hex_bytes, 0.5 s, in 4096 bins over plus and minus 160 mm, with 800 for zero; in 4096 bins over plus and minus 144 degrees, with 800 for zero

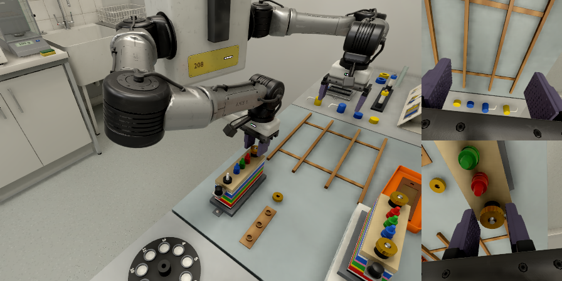R 131 439 536, 0 100 0, -68 0 73, 35. L 383 340 631, 0 100 0, -77 0 64, 94. Base. Camera 1418, 0 62 79, 100 0 0

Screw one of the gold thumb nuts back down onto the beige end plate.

7F88068047FC8034689FA800800800800800800008800800800
